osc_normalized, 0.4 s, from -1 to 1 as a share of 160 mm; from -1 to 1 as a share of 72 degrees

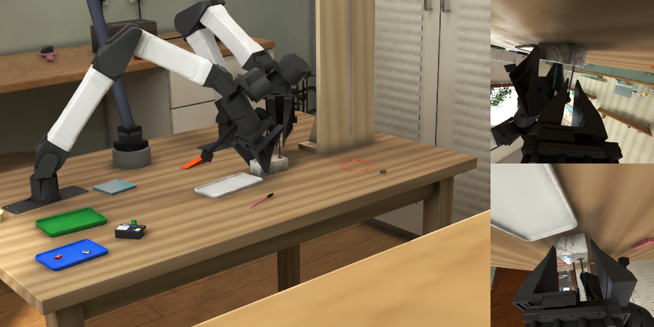R 317 145 22, 11 54 -84, -98 19 0, 62. L 319 228 64, 60 -69 -41, 76 66 0, 13. Camera 1665 -1232 642, -68 67 -30, 71 70 -3

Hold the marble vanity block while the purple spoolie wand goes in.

[-0.009, -0.014, -0.002, -0.005, 0.002, 0.001, -0.65, -0.186, 0.234, 0.216, 0.001, -0.009, 0.002, -0.33]
